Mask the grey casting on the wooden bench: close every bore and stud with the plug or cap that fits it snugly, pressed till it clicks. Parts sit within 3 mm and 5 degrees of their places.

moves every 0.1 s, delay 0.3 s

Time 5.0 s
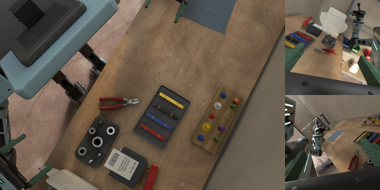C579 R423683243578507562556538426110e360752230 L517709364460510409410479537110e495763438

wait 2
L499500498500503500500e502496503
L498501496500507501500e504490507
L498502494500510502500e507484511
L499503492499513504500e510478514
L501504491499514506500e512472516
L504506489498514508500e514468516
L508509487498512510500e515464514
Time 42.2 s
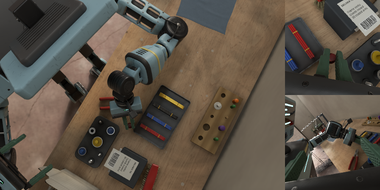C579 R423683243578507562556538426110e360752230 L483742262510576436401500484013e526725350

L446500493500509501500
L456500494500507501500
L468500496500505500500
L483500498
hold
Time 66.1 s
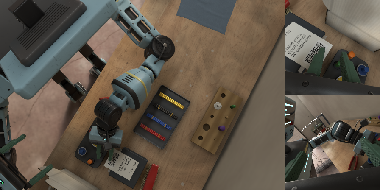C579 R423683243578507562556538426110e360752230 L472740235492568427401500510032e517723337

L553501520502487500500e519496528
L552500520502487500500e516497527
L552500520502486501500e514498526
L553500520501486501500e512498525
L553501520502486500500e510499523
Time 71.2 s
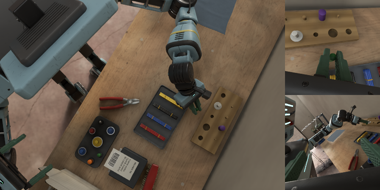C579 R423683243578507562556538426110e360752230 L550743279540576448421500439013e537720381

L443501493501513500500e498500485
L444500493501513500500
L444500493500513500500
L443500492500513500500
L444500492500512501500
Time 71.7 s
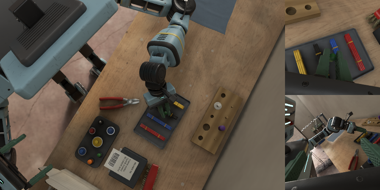C579 R423683243578507562556538426110e360752230 L519744275527576441409500460013e535721373

L444500493500511501500
L444500493500511500500
L444500493500511500500e485498466
L444500493500509500500e483497465
L446500493500508500500
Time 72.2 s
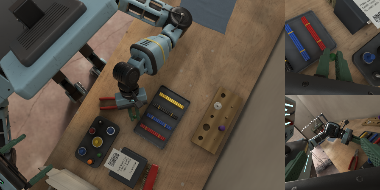C579 R423683243578507562556538426110e360752230 L488744270512576437402500481013e530724358

L455499494500507501500
L468500496500505501500
L483500498
hold
hold
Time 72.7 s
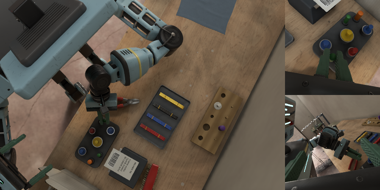C579 R423683243578507562556538426110e360752230 L461744266502576436400500496013e521723341

hold
L500508501
L499515501
L499515501
L500511500
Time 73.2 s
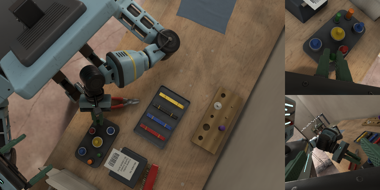C579 R423683243578507562556538426110e360752230 L458744266501576435400500497013e520724341

L500511500
L500514500
L500516500
L501515500
L500513500
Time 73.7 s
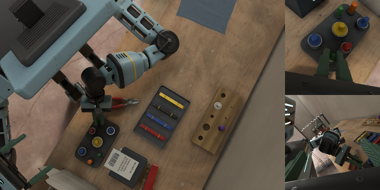C579 R423683243578507562556538426110e360752230 L458751266501576435400500497013e520728342

L501510500
L501504500
L501497500e500493497
L501496500
hold
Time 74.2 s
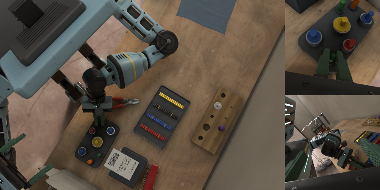C579 R423683243578507562556538426110e360752230 L458755266501575434400500498013e520731343

hold
hold
L501495500499499499519
hold
L500498501500500500500
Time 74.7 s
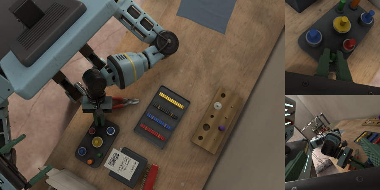C579 R423683243578507562556538426110e360752230 L458755266501577436400500498013e520729343

hold
L500497500
L500483500
L500467502
L499457510
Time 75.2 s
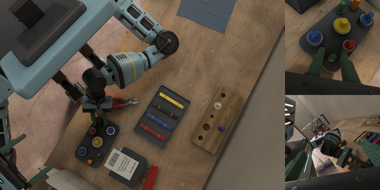C579 R423683243578507562556538426110e360752230 L458754266502576435400500497032e520729342

L499454520500500500528
L500455528e507470502
L501461533501500499500
L501470530
L500479523
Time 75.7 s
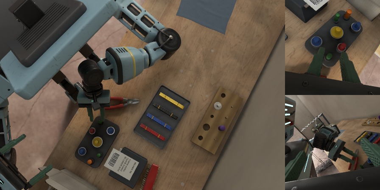C579 R423683243578507562556538426110e360752230 L457734272502576435400500497044e522716341

L500489512500500500500
hold
hold
hold
hold
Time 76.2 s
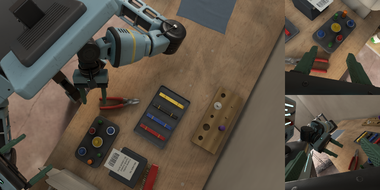C579 R423683243578507562556538426110e360752230 L457722284502576435400500497060e523709343

hold
hold
hold
hold
hold
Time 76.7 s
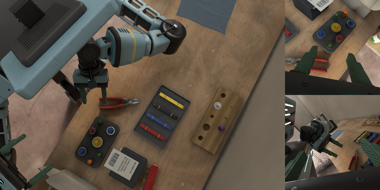C579 R423683243578507562556538426110e360752230 L457722284502576435400500497060e523709343

hold
hold
hold
hold
hold
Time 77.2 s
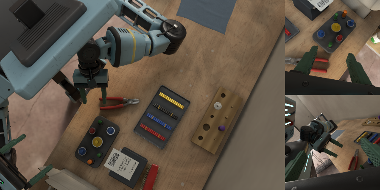C579 R423683243578507562556538426110e360752230 L457722283502576435400500497060e523709343

done
